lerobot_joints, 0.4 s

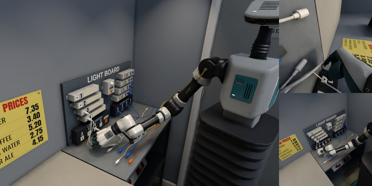R joints -2 31 80 -11 -29 -13, 470 -544 43, 24 -73 -63, 95 31 1, 1, tips 14 35 124, 16 58 126, 7 45 63, -10 43 56, -22 41 51. Torso joints 457. Base. Camera 900 193 701, -66 -65 -38, -71 70 6
{"j1.pos": -1.7, "j2.pos": 31.1, "j3.pos": 80.4, "j4.pos": -11.3, "j5.pos": -29.2, "j6.pos": -12.9, "grip.pos": 1, "thumb_x.pos": 14.3, "thumb_y.pos": 35.2, "thumb_z.pos": 124.1, "index_x.pos": 16.5, "index_y.pos": 57.6, "index_z.pos": 125.6, "middle_x.pos": 6.8, "middle_y.pos": 45.3, "middle_z.pos": 62.8, "ring_x.pos": -10.0, "ring_y.pos": 42.7, "ring_z.pos": 56.0, "little_x.pos": -21.6, "little_y.pos": 41.4, "little_z.pos": 51.1, "t1.pos": 457.4, "forward.pos": 0.0, "left.pos": 0.0, "turn_left.pos": 0.0}

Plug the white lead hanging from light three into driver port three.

{"j1.pos": 1.5, "j2.pos": 34.2, "j3.pos": 74.0, "j4.pos": -6.3, "j5.pos": -25.6, "j6.pos": -16.0, "grip.pos": 0, "thumb_x.pos": 16.0, "thumb_y.pos": 46.3, "thumb_z.pos": 120.7, "index_x.pos": 18.1, "index_y.pos": 45.5, "index_z.pos": 121.4, "middle_x.pos": 6.8, "middle_y.pos": 45.3, "middle_z.pos": 62.7, "ring_x.pos": -10.1, "ring_y.pos": 43.0, "ring_z.pos": 55.8, "little_x.pos": -20.9, "little_y.pos": 40.5, "little_z.pos": 51.7, "t1.pos": 457.4, "forward.pos": 0.0, "left.pos": 0.0, "turn_left.pos": 0.0}
